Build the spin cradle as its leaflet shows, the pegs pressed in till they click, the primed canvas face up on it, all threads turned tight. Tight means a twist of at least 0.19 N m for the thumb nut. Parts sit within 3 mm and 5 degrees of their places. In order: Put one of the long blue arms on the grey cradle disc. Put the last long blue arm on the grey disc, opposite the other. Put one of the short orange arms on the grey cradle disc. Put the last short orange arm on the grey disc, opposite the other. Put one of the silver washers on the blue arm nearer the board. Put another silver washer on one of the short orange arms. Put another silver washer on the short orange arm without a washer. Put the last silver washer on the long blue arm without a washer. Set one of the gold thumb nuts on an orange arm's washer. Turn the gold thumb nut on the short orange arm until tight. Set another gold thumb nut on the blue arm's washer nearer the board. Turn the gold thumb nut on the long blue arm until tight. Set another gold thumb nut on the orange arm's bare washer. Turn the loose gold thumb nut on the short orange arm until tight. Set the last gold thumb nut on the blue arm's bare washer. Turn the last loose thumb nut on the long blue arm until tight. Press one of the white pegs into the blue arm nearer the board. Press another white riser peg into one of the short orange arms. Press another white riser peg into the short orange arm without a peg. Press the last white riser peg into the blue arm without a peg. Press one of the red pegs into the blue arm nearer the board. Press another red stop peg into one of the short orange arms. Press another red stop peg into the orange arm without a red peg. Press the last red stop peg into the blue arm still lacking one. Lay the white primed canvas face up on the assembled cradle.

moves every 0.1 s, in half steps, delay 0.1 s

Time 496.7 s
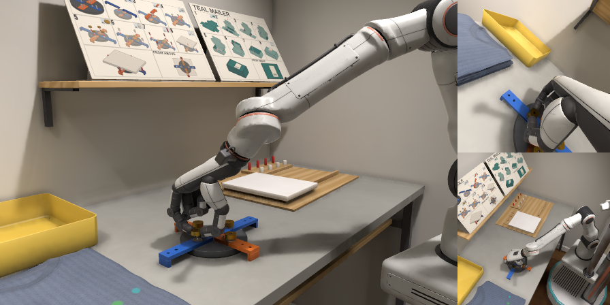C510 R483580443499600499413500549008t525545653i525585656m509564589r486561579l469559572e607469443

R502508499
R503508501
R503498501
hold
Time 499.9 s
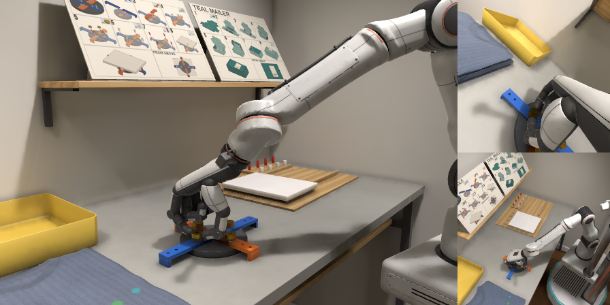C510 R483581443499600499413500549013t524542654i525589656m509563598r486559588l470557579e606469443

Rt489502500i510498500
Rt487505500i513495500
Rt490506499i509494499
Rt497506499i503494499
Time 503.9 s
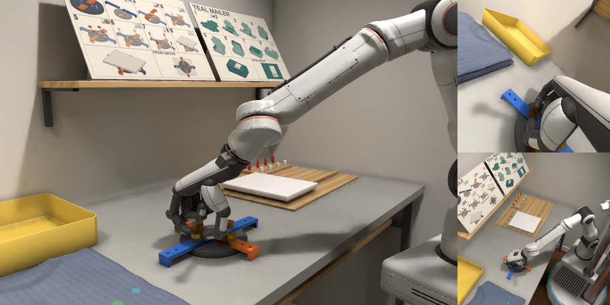C510 R483581443499600499413500549014t521541653i528590656m509563598r486559588l470557579e606469443

Rt487506500i512495500
Rt492506500i508494500
Rt499506500i502494500
Rt504507499i497493498
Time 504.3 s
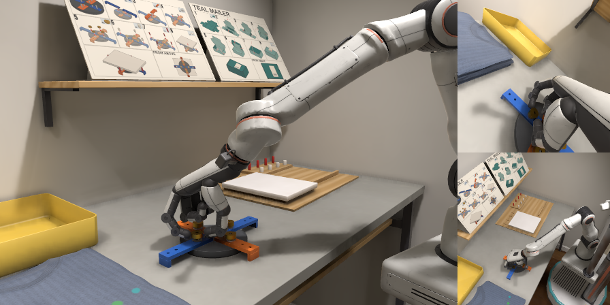C510 R483581443499600499413500549005t509547653i540584656m509563598r486559588l470557579e606469443

Rt505508499i495493498
Rt505505499
Rt505504499i496495498
Rt506503498i495496497
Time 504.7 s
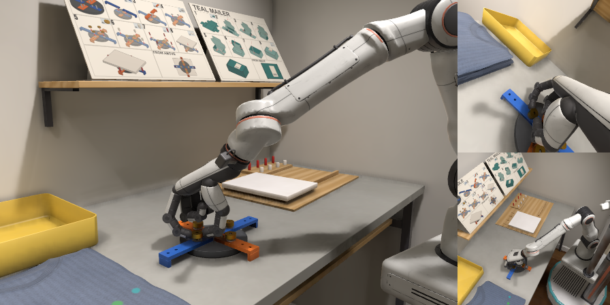C510 R483581443499600499413500549001t512550654i538582656m509563598r486559588l470557579e606469443

Rt507503498i494496497
Rt508503498i494496497
Rt509503498i494496497
Rt509504498i495495497
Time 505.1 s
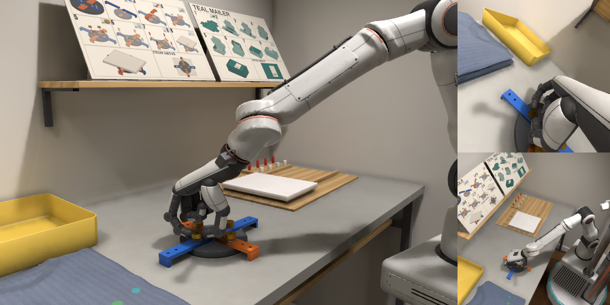C510 R483581443499600499413500549006t516547654i532585657m509563598r486559588l470557579e606469443

Rt509505497i496495497
Rt507506498
Rt503499500i499500500
Rt501496500i500503500
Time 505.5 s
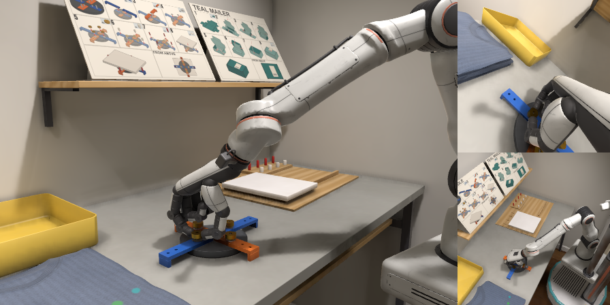C510 R484581444499600499413500549009t524545654i526586656m509563598r486559588l470557579e606469443

Rt500496499i500504499
Rt496498499i504502499
Rt490501500i509499500
Rt487505500i513495500
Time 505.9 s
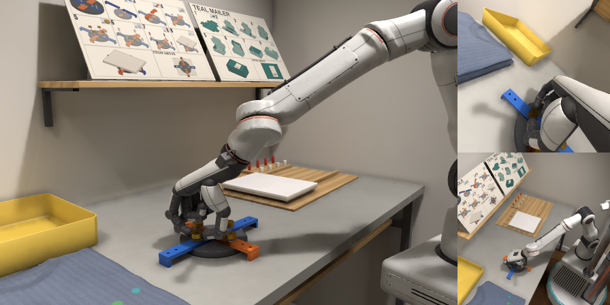C510 R483581443499600499413500549014t521541653i529590656m509563598r486559588l470557579e606469443

Rt489506500i511494500
Rt495506500i504494500
Rt501507500i498494499
Rt505508499i495493498
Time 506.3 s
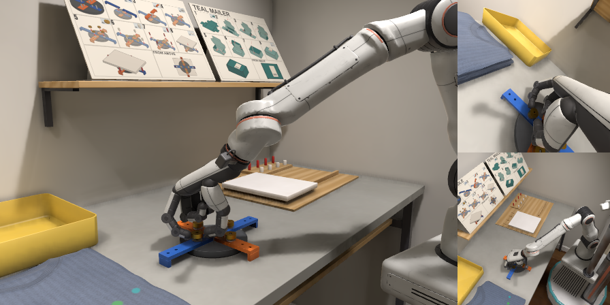C510 R483581443499600499413500549004t509548654i540583656m509563598r486559588l470557579e606469443

Rt506505499
Ri496495498
Rt506503498i495495497
Rt507503498i495496497
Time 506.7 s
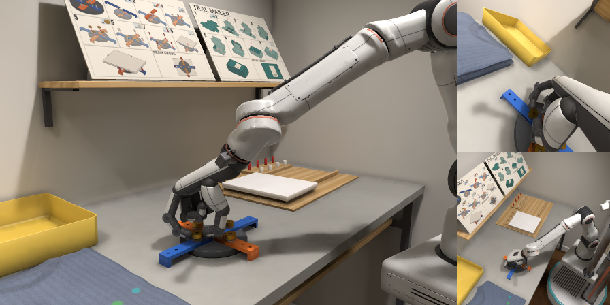C510 R483581443499600499413500549002t512549654i537583657m509563598r486559588l470557579e606469443

Rt508503498i494496497
Rt509503498i494496497
Rt509504498i494495497
Rt508505497i495494497
